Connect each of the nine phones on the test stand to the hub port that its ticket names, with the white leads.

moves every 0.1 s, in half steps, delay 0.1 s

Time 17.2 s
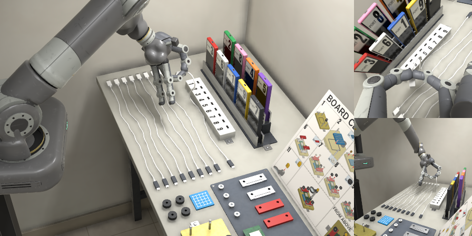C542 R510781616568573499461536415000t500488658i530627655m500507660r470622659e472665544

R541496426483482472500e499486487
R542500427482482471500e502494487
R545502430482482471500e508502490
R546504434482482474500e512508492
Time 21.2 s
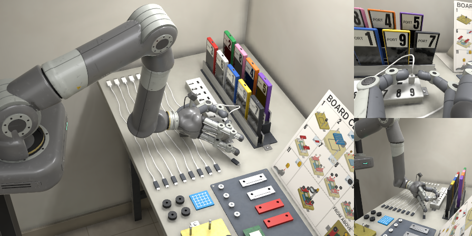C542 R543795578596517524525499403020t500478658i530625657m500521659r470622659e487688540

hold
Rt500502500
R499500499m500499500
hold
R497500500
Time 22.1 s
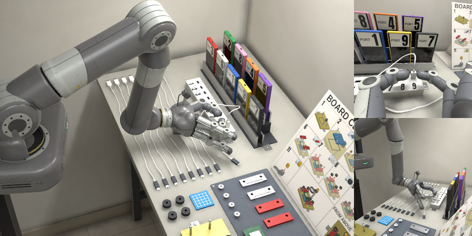C542 R537794578595520523523501403015t500480658i530625657m500518660r470622659e486685540

R459480532507516532500
R460480539508518533500
R461480546508518533500
R461480552508520533500
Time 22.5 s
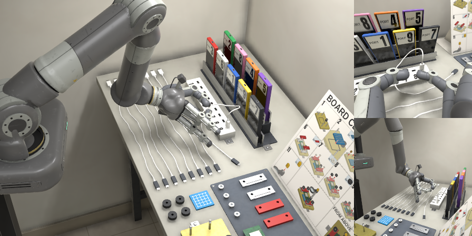C542 R527790585590541513509511401015t500480658i530625657m500518660r470622659e480673539

R462480556508520533500
R464482559510520532500e483474496
R466484563508520530500e489486499
R468486566508520530500e491494508
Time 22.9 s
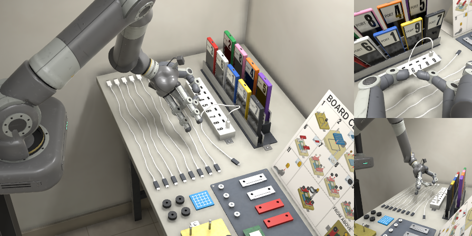C542 R519786598579561503490518402015t500480658i530625657m500518660r470622659e474664539

R467490568508520530500e495502512
R465494569508522530500e499512517
R467498568510524529500e502520520
R467500568510524529500e504526523
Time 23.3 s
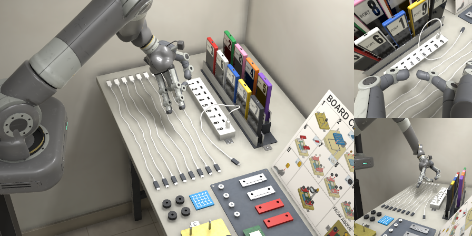C542 R511785613563577495469519407015t500480658i530625657m500518660r470622659e473665542

R467504565509522527500e504532526
R468506564510522526500e506536527
R470508562511524527500
R471510561511524527500
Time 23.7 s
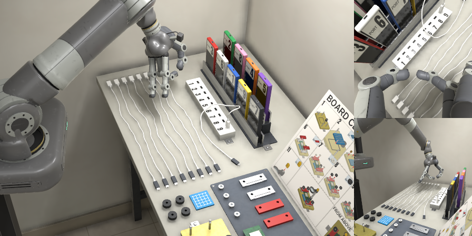C542 R503786628544589491449517416015t500480658i530625657m500518660r470622659e473672548

R473514557510524526500
R473514554511524525500
R476516551513526523500
R478516547514526525500
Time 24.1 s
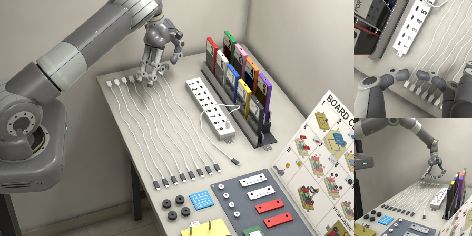C542 R496789640524597492431511429015t500480658i530625657m500518660r470622659e474681555

R481516541513524526500
R484516536513524523500
R486518532513524523500
R486518526514524525500e522540491
